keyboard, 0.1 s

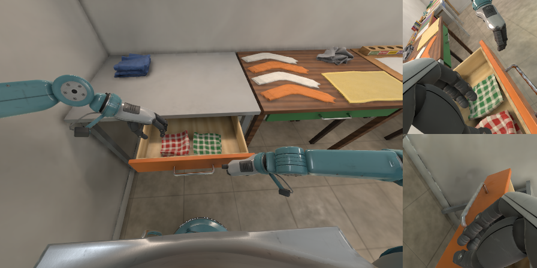R 126 516 198, -2 93 37, -100 0 -6, 9, tips 15 34 125, 21 56 126, 4 59 125. L -166 376 268, 9 100 2, -98 9 -19, 42, tips 15 -18 124, 21 -75 126, 4 -75 125. Base. Head -3 54. Camera 1295, 0 81 58, 100 0 0

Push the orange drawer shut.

R> f5 w2 i3 x9 thumb -1 2 0 middle 0 -1 0 L> x1
